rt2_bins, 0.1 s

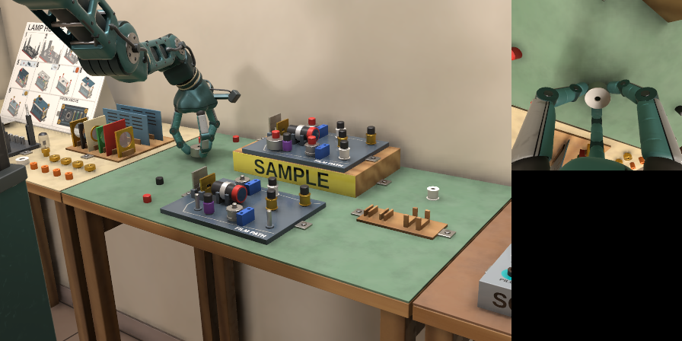R 663 56 23, 0 0 -100, -95 30 0, 35, tips 0 -24 152, 23 13 152, -23 13 152. Base. Camera -588 -613 480, 86 37 -35, 37 -93 -6

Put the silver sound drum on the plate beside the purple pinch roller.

0 118 123 135 128 128 118 220 128 129 128 128 128 128 129 128 128 128 128 128
